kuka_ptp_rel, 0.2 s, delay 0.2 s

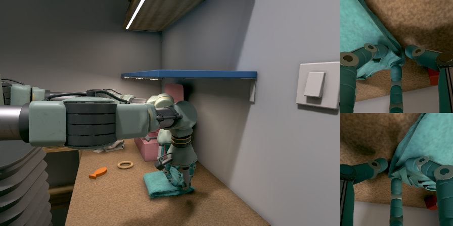R joints 89 8 -97 52 -108 86 108, 652 -23 41, 9 18 -98, -1 98 18, 29, tips 0 -23 147, 20 11 147, -20 11 147. L joints 83 20 -83 60 -123 97 100, 651 118 41, 9 -17 -98, 1 98 -17, 29, tips 0 23 147, 20 -11 147, -19 -11 147. Torso joints 268. Base. Camera 465 -637 385, 23 96 -17, 97 -23 1

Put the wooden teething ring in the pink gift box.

R: PTP_REL {A1 0.45, A2 5.05, A3 1.13, A4 10.92, A5 -3.97, A6 -5.44, A7 9.06}
R: GRIP(38.2)
R: SET_thumb({thumb_x 0.0, thumb_y -2.5, thumb_z 0.0})
R: SET_index({index_x 2.3, index_y 1.1, index_z 0.0})
R: SET_middle({middle_x -2.3, middle_y 1.1, middle_z 0.0})
L: PTP_REL {A1 -1.04, A2 4.34, A3 2.25, A4 8.83, A5 -2.42, A6 -3.84, A7 6.00}
L: GRIP(37.2)
L: SET_thumb({thumb_x 0.0, thumb_y 2.0, thumb_z 0.0})
L: SET_index({index_x 1.7, index_y -1.4, index_z 0.0})
L: SET_middle({middle_x -1.4, middle_y -1.3, middle_z 0.0})
